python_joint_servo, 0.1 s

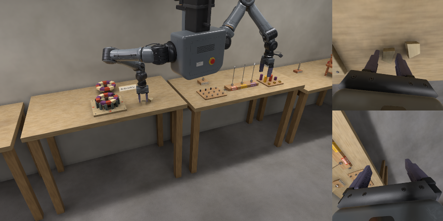R joints -17 139 -123 127 39 20 5, -111 -576 1108, 0 0 -100, -94 34 0, 94. L joints 85 44 -120 114 -60 -16 -47, 368 222 887, 0 0 -100, -40 -91 0, 46. Torso joints 512. Base. Camera -1149 907 1782, 74 -44 -51, -52 -86 -2
right.servo_j([-0.297, 2.418, -2.139, 2.214, 0.680, 0.353, 0.095])
right.gripper.move(0.094)
left.servo_j([1.478, 0.763, -2.093, 1.987, -1.047, -0.285, -0.824])
left.gripper.move(0.046)
torso.move(0.512)
base.move(0.000, 0.000, 0.000)

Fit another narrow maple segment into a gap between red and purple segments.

left.servo_j([1.478, 0.763, -2.094, 1.987, -1.047, -0.284, -0.832])
left.gripper.move(0.021)
